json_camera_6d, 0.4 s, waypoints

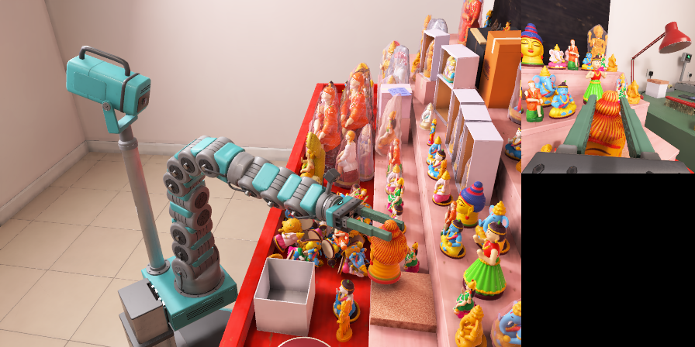R 266 115 914, 69 24 -68, -71 39 -58, 37. Camera 851, -7 -86 -50
{"arm": {"position": [0.266, 0.115, 0.914], "rotation": [-0.126, -0.886, -0.446, -0.709, 0.395, -0.584], "gripper": 0.037}}

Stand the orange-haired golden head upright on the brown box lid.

{"arm": {"position": [0.268, 0.115, 0.915], "rotation": [-0.126, -0.886, -0.446, -0.709, 0.395, -0.584], "gripper": 0.000}}
